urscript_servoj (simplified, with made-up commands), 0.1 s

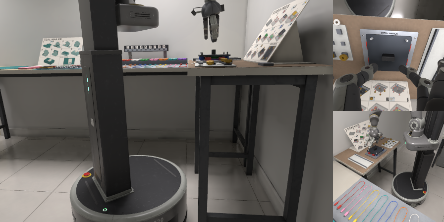R joints 38 20 32 129 -37 34 -45, 488 -83 977, 11 -7 -99, 61 79 1, 56, tips 0 -41 176, 30 124 157, 0 38 178, -30 124 157. Torso joints 816. Base. Camera -379 -998 909, 51 82 -26, 85 -53 -2
servoj([0.6626, 0.3517, 0.5555, 2.2563, -0.6473, 0.5983, -0.7872])
rq_move(162)
set_thumb([0.000, -0.041, 0.176])
set_index([0.030, 0.124, 0.157])
set_middle([0.000, 0.038, 0.178])
set_ring([-0.030, 0.124, 0.157])
set_torso([0.816])
set_base([0.000, 0.000, 0.0000])

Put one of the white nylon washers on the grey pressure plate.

servoj([0.6696, 0.3406, 0.5598, 2.2671, -0.6403, 0.5921, -0.7905])
rq_move(160)
set_index([0.030, 0.124, 0.158])
set_middle([0.000, 0.039, 0.178])
set_ring([-0.030, 0.124, 0.158])
set_base([-0.019, 0.000, 0.0002])
